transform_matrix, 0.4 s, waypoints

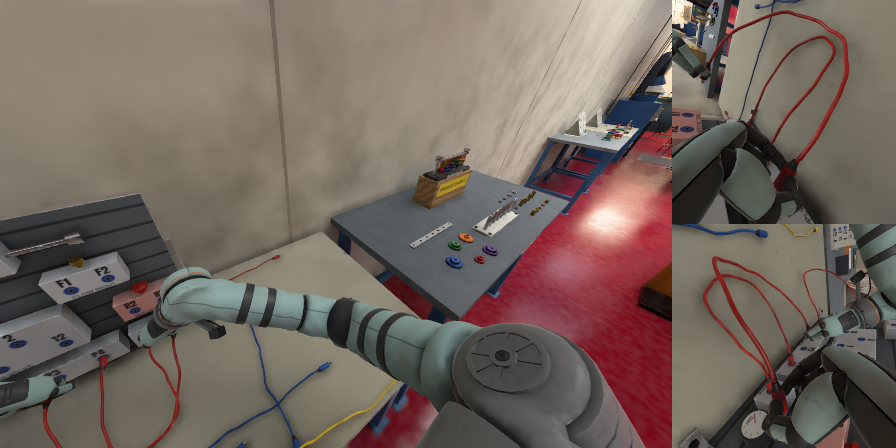R 531 46 145, 57 -16 -81, 2 98 -18, 3, tips 16 28 91, 15 48 92, 5 38 53. L 564 267 82, 41 14 -90, 2 99 17, 1, tips 15 -29 90, 15 -48 92, 5 -38 53. Base. Head -38 31. Camera 106 -54 637, 64 -52 -57, -61 -79 5
right matrix: -0.825 0.021 0.565 0.531 -0.084 0.984 -0.159 0.046 -0.559 -0.179 -0.809 0.145; gripper: 0.003; thumb: 0.016 0.028 0.091; index: 0.015 0.048 0.092; middle: 0.005 0.038 0.053
left matrix: -0.912 0.024 0.411 0.564 0.090 0.986 0.142 0.267 -0.401 0.166 -0.901 0.082; gripper: 0.001; thumb: 0.015 -0.029 0.090; index: 0.015 -0.048 0.092; middle: 0.005 -0.038 0.053
base: 0.000 0.000 0.000
head: -0.656 0.541

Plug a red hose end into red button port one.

right matrix: -0.818 0.001 0.575 0.550 -0.097 0.985 -0.140 0.051 -0.567 -0.170 -0.806 0.131; gripper: 0.000; thumb: 0.018 0.047 0.078; index: 0.020 0.031 0.080
left matrix: -0.910 0.023 0.414 0.574 0.092 0.985 0.148 0.267 -0.404 0.173 -0.898 0.059; gripper: 0.000; thumb: 0.018 -0.047 0.079; index: 0.020 -0.030 0.079
